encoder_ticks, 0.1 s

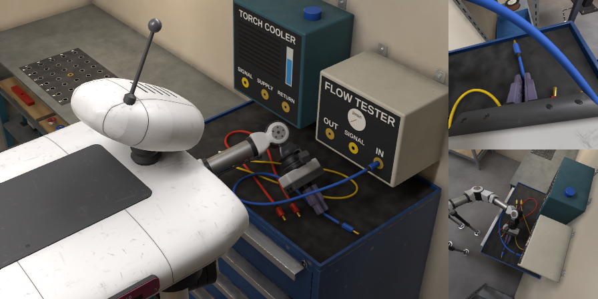R joints -75 71 76 96 61 86 67, 714 84 979, 3 -77 -64, -100 -3 0, 7. Torso joints 666. Base. Camera -299 -837 2143, 49 65 -58, 79 -62 -2
1195,2857,2914,3141,2739,3027,2810,7,666,0,0,2048

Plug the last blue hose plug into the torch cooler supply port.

1206,2858,2914,3130,2721,3074,2858,4,666,0,0,2048
